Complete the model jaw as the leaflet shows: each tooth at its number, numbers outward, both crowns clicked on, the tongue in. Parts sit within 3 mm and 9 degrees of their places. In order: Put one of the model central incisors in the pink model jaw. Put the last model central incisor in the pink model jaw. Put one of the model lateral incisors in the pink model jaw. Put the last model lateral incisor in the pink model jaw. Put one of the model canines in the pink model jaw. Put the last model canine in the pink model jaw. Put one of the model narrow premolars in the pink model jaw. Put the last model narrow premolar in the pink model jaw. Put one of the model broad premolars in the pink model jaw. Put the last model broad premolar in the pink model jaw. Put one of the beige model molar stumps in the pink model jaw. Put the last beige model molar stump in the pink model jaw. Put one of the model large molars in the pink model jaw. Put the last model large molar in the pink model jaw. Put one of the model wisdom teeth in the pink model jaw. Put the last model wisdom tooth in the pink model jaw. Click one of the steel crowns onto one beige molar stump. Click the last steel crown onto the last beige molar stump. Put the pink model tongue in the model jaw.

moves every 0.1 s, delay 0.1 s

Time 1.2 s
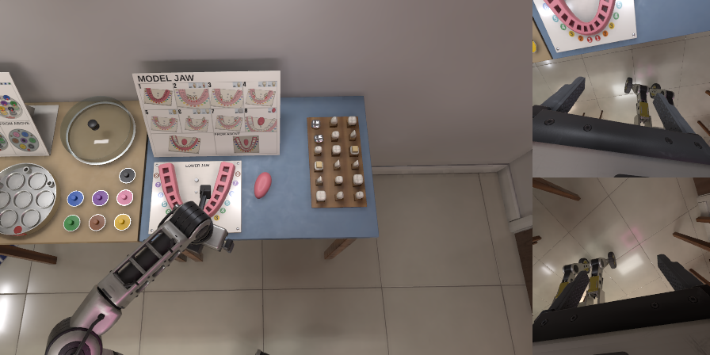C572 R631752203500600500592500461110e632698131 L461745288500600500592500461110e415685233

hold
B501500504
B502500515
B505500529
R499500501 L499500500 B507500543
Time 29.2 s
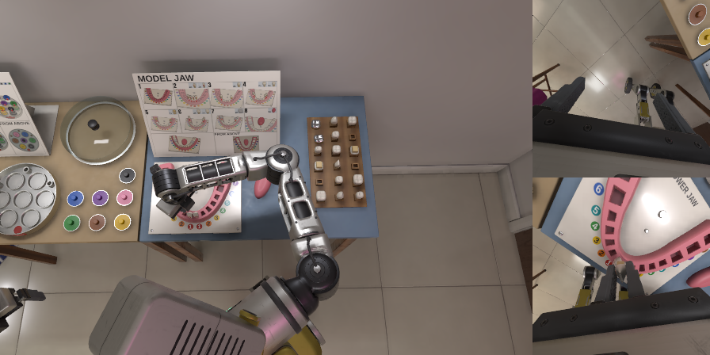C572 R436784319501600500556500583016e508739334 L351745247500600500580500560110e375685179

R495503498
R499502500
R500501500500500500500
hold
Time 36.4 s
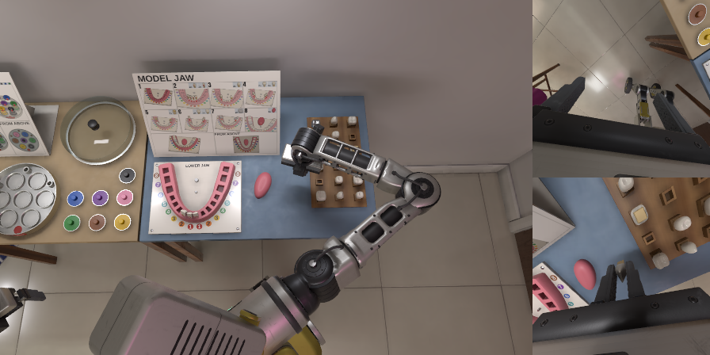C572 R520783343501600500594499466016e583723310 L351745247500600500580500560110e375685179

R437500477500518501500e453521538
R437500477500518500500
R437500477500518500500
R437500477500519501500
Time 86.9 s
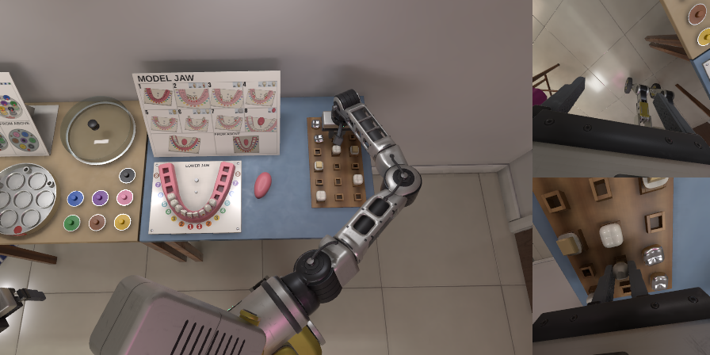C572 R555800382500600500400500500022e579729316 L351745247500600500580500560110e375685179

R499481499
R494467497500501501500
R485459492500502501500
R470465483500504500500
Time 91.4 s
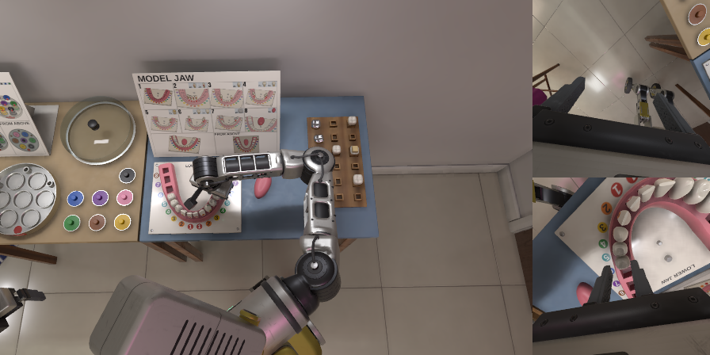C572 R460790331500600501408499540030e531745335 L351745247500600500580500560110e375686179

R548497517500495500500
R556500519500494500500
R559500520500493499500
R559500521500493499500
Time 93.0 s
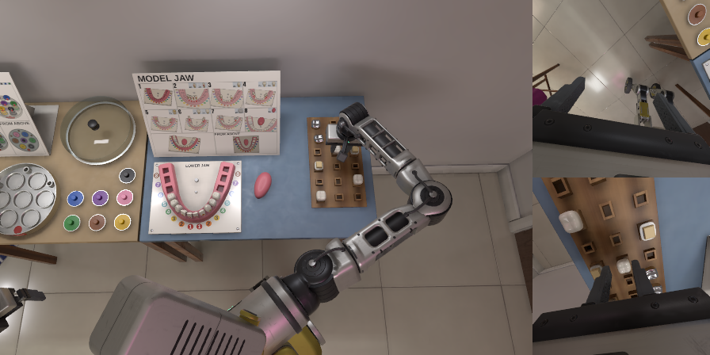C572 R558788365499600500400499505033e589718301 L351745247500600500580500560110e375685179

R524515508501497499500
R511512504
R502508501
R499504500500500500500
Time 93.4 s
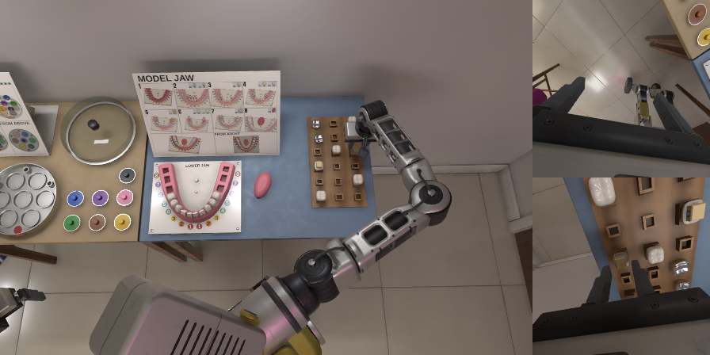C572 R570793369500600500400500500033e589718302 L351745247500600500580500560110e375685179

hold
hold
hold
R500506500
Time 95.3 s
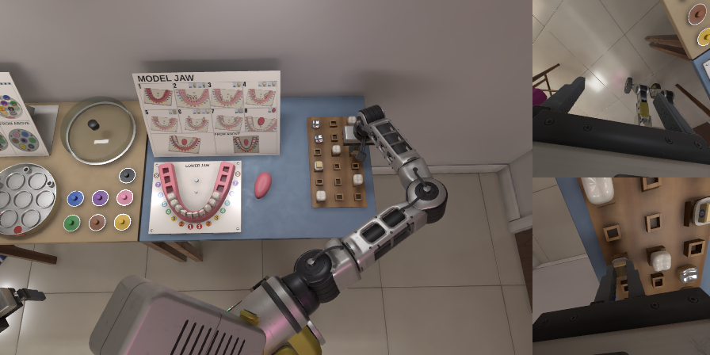C572 R570798369500600500400500500017e588719303 L351745247500600500580500560110e375685179

R484459496500489500500
R466465493500478500500
R451477490499468500500
R441490488499461500500
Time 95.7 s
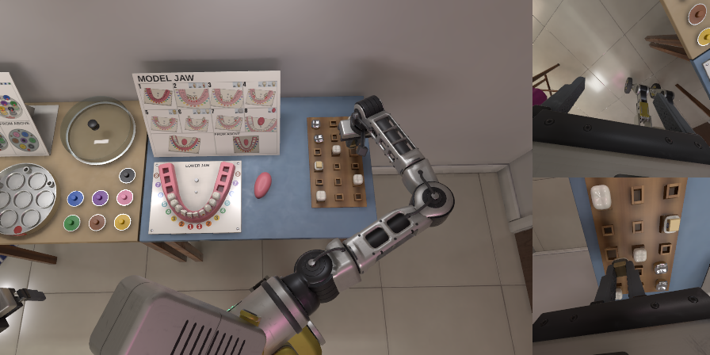C572 R562783367500600501402500481017e590717301 L351745247500600500580500560110e375685179

R438497486500459500500
R437500486500458500500
R436501486500458500500
R436501486499458500500
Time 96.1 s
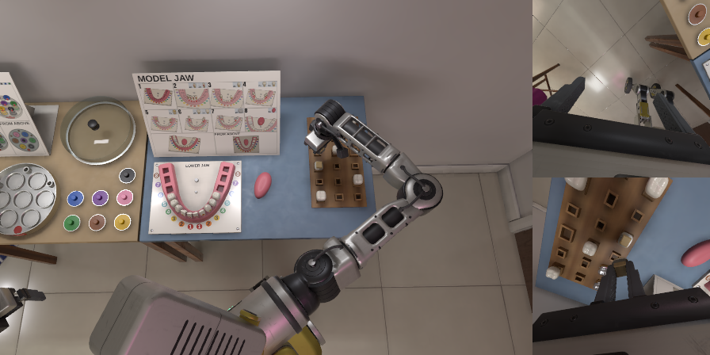C572 R535780362501600500431501428017e585722309 L351745247500600500580500560110e375685179

R437500486499458501500
R437500486500458501500e463517530
R437500486500458500500
R436500486500458500500
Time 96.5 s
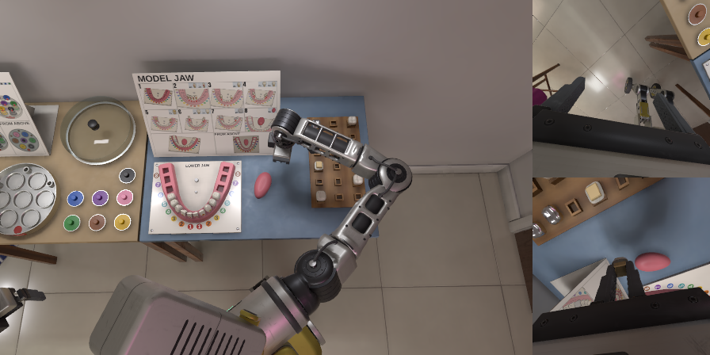C572 R507780356500600500488500401017e571731322 L351745247500600500580500560110e375685179

R437501486500458500500
R437500487500458501500
R437500486500458501500
R437500486500458500500
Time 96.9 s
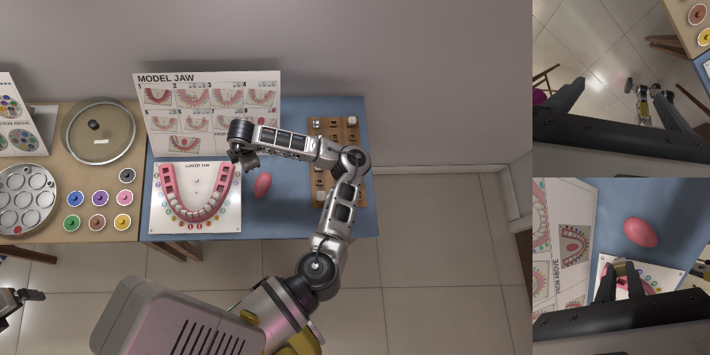C572 R479780350500600500551500414017e548738333 L351745247500600500580500560110e375685179

R437500486500458500500
R437500486500458501500
R437500486500458501500
R437500487500458501500
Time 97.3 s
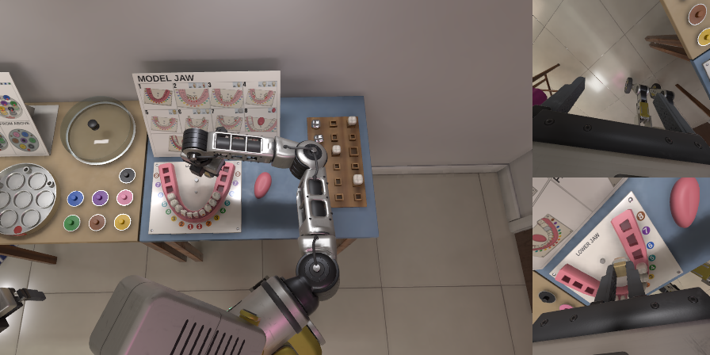C572 R451780344501600500592499462017e522739336 L351745247500600500580500560110e375685179

R439501487501460501500
R451504489501467501500
R465506492500476501500
R481505497500487501500
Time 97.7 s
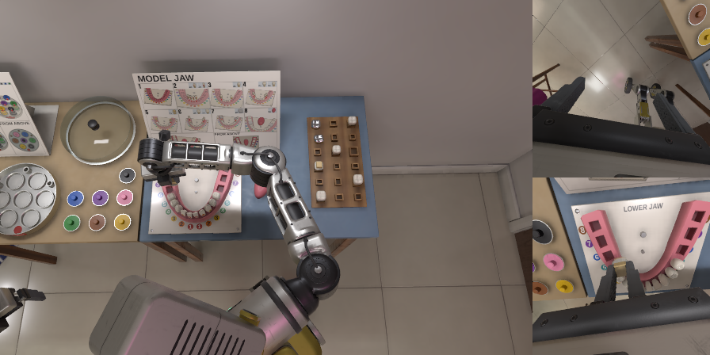C572 R426781338501600500598499519017e497736331 L351745247500600500580500560110e375685179

R493503500
R499502501
hold
hold
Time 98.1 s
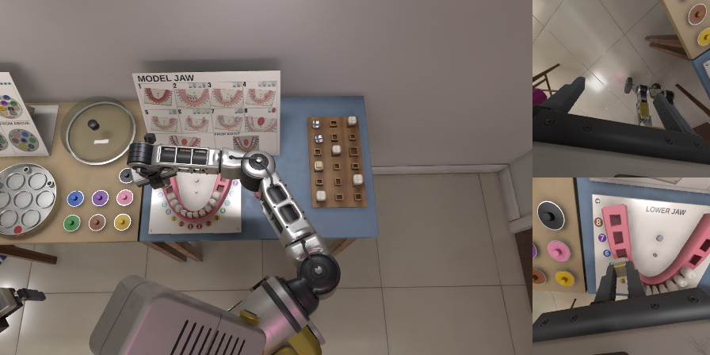C572 R421783337500600500595500531017e492735329 L351745247500600500580500560110e375685179

hold
R501508500
R501516500
R500520500
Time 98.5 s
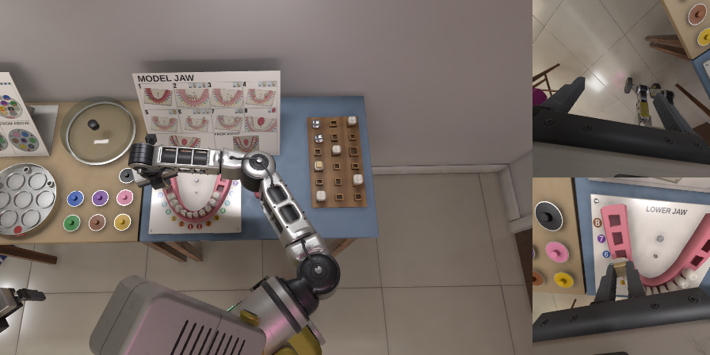C572 R421785338500600500595500530017e492736329 L351745247500600500580500560110e375685179

R500519500
R500517500
R500515500
R500513500
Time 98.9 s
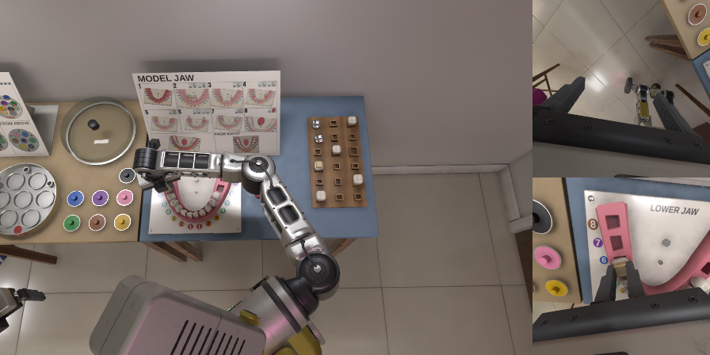C572 R421793338500600500595500530017e493740328 L351745247500600500580500560110e375686179

R500510500
R500506499
hold
R500501500
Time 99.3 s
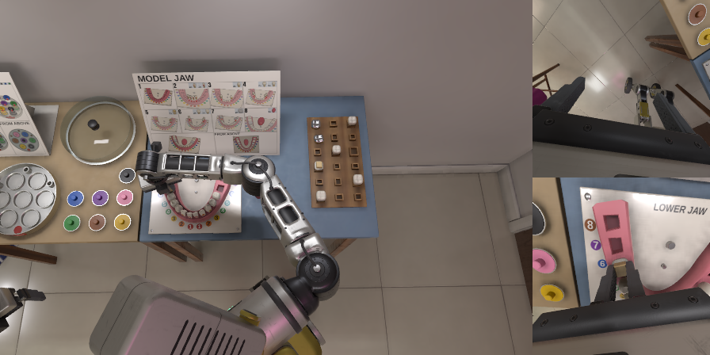C572 R421797338500600500595500530017e493742328 L351745247500600500580500560110e375686179

hold
R500501500500500500510
R500501500500500500507
hold
hold
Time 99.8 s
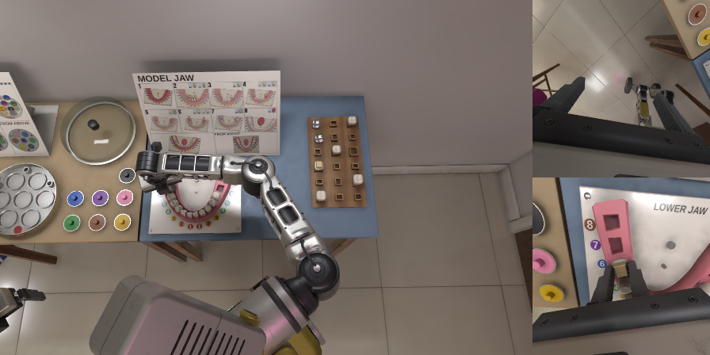C572 R421797337500600500595500530024e493742328 L351745247500600500580500560110e375686179

R500498500
R500491500
R501483501
R505479501
R513479502500501500509
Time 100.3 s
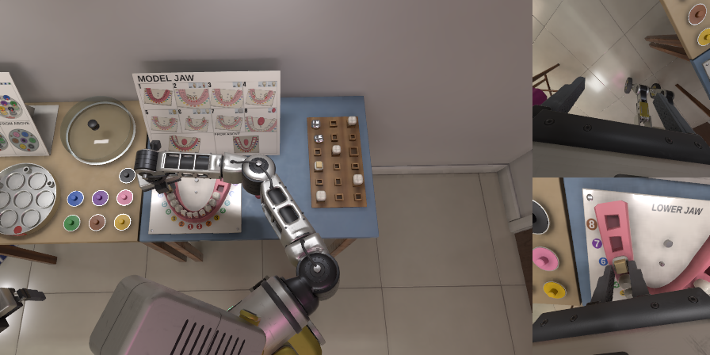C572 R421793338500600500595500530024e493740329 L351745247500600500580500560110e375686179

R529486505500502499500
R546495508500503499500
R557500509499505500500
R562501510499505500500
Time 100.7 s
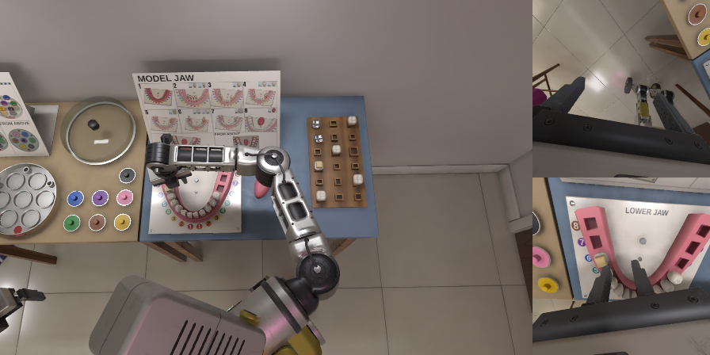C572 R433787340500600501596500528033e505738334 L351745247500600500580500560110e375686179

R563501510500505500500
R563501510500505500500
R564500510499505499500
R564500510499504499500
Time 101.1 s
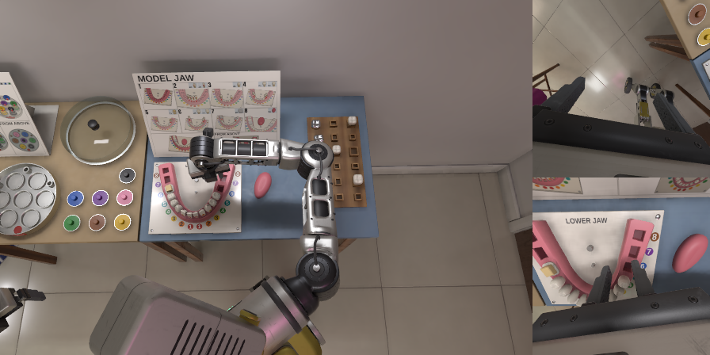C572 R461787344499600501598501520033e533739336 L351745247500600500580500560110e375686179

R564500511500504500500
R564501511500505500500
R563500510499505499500
R563500510499505499500
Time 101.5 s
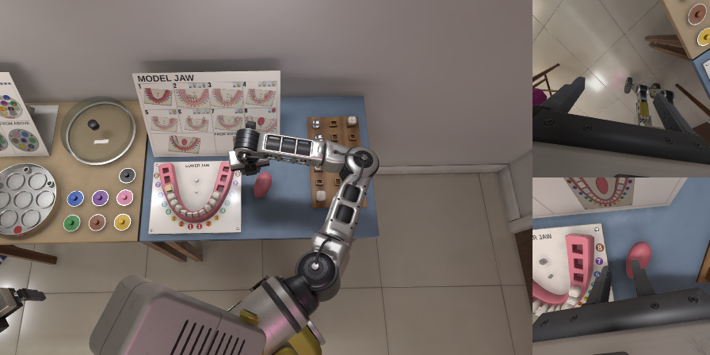C572 R489787348499600501599501513033e559735329 L351745247500600500580500560110e375686179

R563500510500505499500
R563500510500505500500
R563501510500505500500
R560504510500504500500
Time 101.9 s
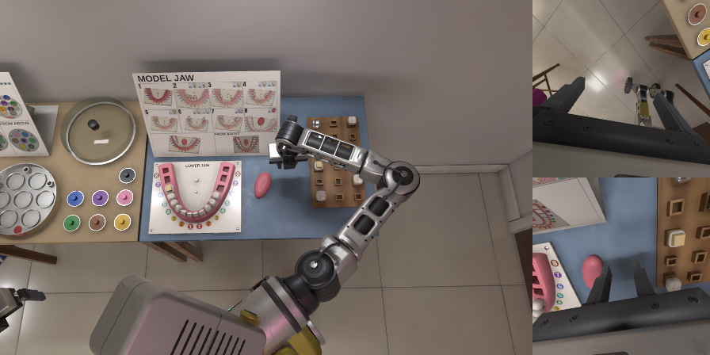C572 R517787352500600500600500506033e579727315 L351745247500600500580500560110e375686179

R549510508500503499500
R535515506500503499500
R519514503
R506510501
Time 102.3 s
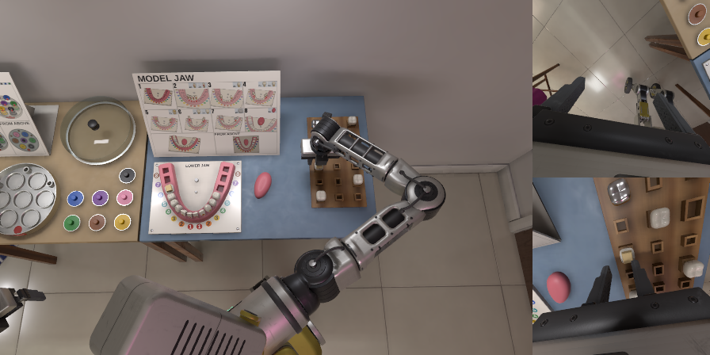C572 R538791355500600500600500501033e587720305 L351745247500600500580500560110e375686179

R501505500
R500502500
hold
hold
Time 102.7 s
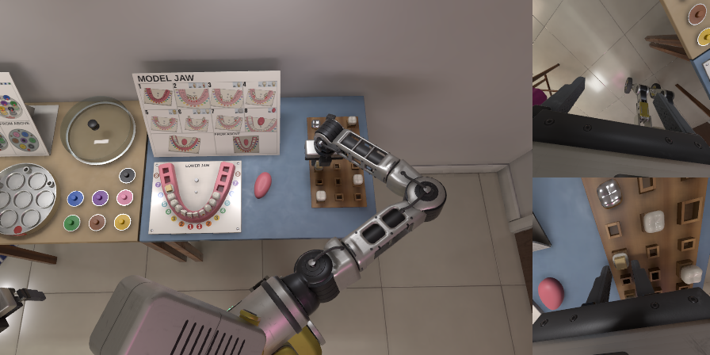C572 R540794356500600500600500500033e588720305 L351745247500600500580500560110e375686179

R500506500
R500512500
R500513500
R500510500
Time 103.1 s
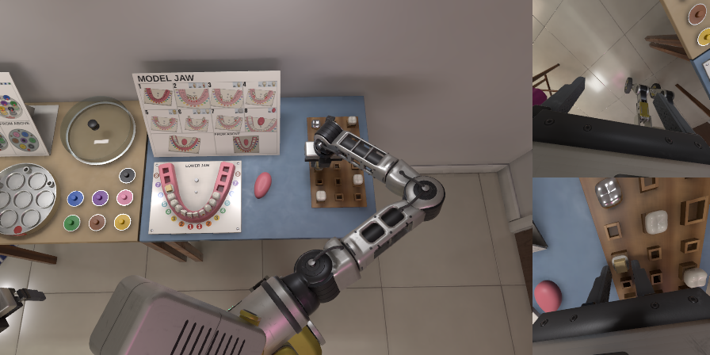C572 R540797356500600500600500500033e587721305 L351745247500600500580500560110e375686179

R499506500
hold
hold
R500499500500500500467
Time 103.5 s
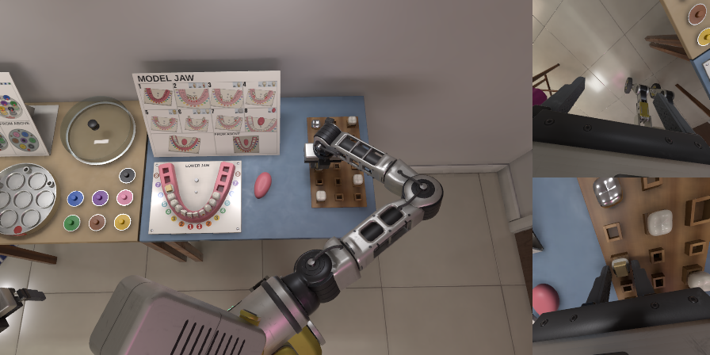C572 R540799356500600500600500500033e587721306 L351745247500600500580500560110e375685179

hold
hold
hold
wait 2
R500492500
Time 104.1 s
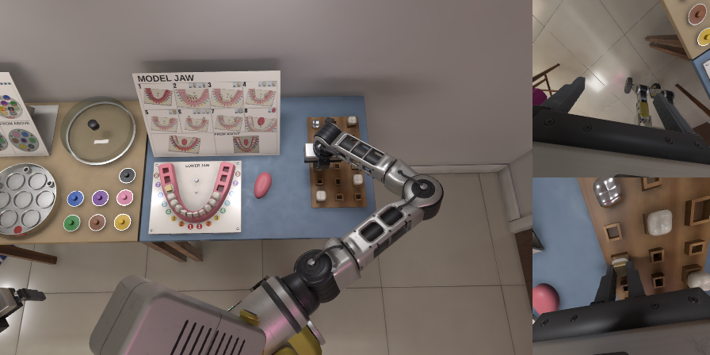C572 R540799356500600500600500500017e587721306 L351745247500600500580500560110e375685179

R499481500
R493467498500501500500
R484459496500502500500
R466465492500504500500
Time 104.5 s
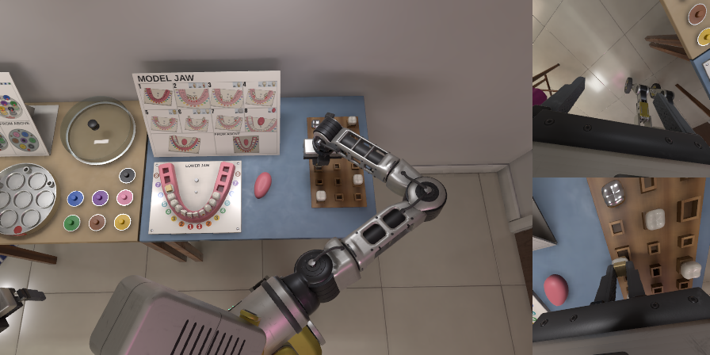C572 R538789355500600501600500499017e588720305 L351745247500600500580500560110e375685179

R450478488499506500500
R441491486499506500500
R438498485500507500500
R437500485500507500500e461518535
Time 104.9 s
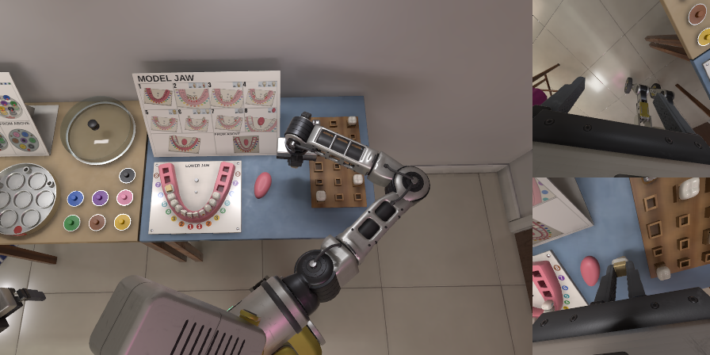C572 R516780350500600500600500491017e581725313 L351745247500600500580500560110e375685179

R436500485500507501500
R436500486500507501500
R437501485500507500500
R438501485500507500500
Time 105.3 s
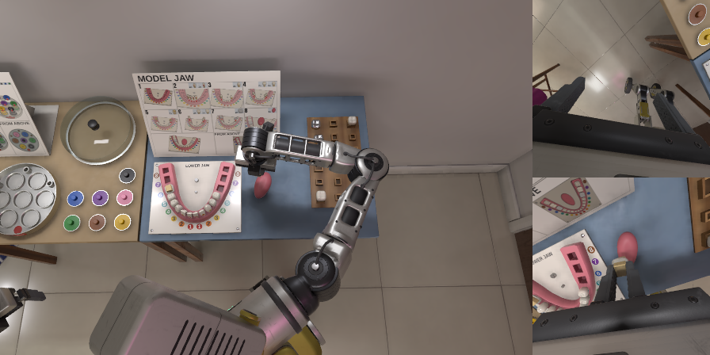C572 R488780344500600500598500480017e561733328 L351745247500600500580500560110e375685179

R440501485500507501500
R451503488500506501500
R465506491500504500500
R481506495
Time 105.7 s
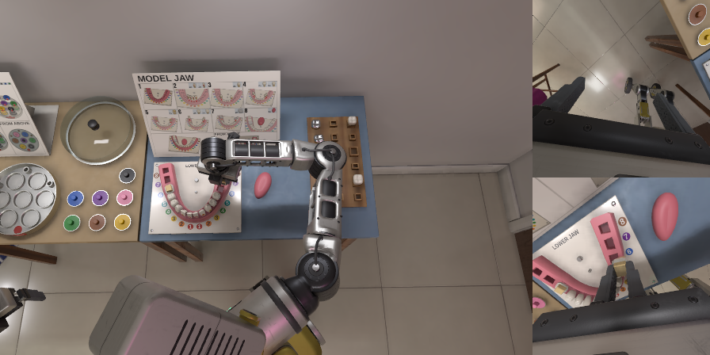C572 R464781338501600500596499471017e537738336 L351745247500600500580500560110e375685179

R493503499
hold
R501501500
hold
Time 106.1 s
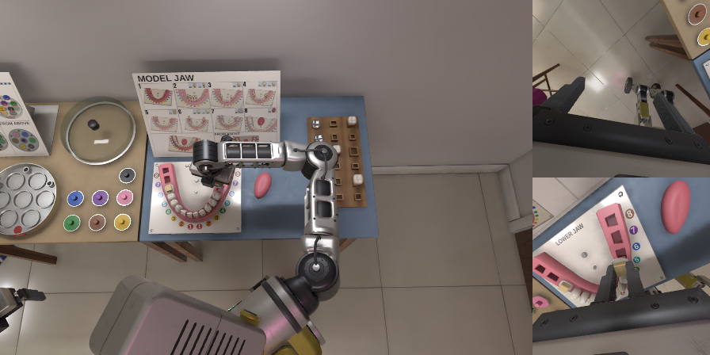C572 R461783338500600500595500470017e532739336 L351745247500600500580500560110e375685179

hold
R500508500
R500516500
R500520500
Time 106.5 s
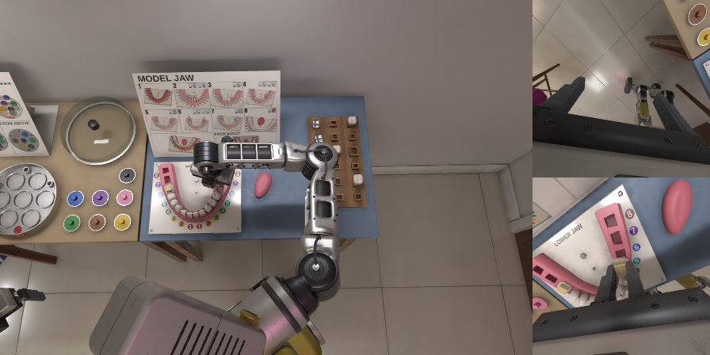C572 R461785337501600500595499470017e532740336 L351745247500600500580500560110e375685179

R500519500
R500517500
R500514500
R500512500
